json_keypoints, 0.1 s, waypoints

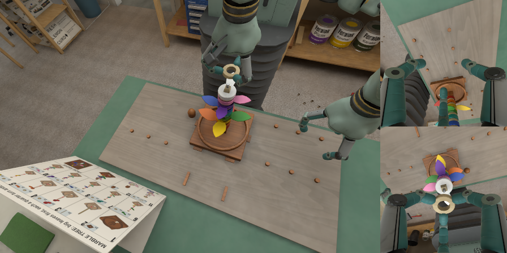R 402 31 328, 0 0 -100, -70 -71 1, 35, tips 0 -25 131, 22 13 132, -23 13 131. L 437 300 211, 0 0 -100, 97 26 0, 80, tips 0 48 147, 41 -24 147, -42 -24 146. Base. Camera 734 94 684, -40 -25 -88, -37 92 -10
{"right": {"points": [402.9, 31.9, 448.1, 421.8, 51.0, 328.0, 383.1, 11.5, 328.3], "thumb": [0.0, -24.9, 131.4], "index": [22.5, 12.6, 131.9], "middle": [-22.9, 13.0, 131.5]}, "left": {"points": [437.1, 300.4, 331.0, 485.5, 313.3, 211.0, 388.7, 287.4, 211.0], "thumb": [0.0, 48.3, 147.0], "index": [41.4, -24.1, 146.8], "middle": [-41.5, -24.2, 146.2]}, "base": [0.0, 0.0, 0.000]}

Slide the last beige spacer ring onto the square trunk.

{"right": {"points": [406.9, 28.8, 430.1, 421.0, 43.8, 310.1, 391.9, 14.5, 310.1], "thumb": [0.0, -20.1, 129.3], "index": [12.7, 8.4, 127.0], "middle": [-13.3, 8.9, 126.7]}, "left": {"points": [437.0, 301.3, 331.0, 485.3, 313.4, 210.9, 388.7, 287.5, 211.1], "index": [41.5, -24.3, 146.8], "middle": [-41.7, -24.4, 146.2]}, "base": [0.0, -0.8, -0.001]}
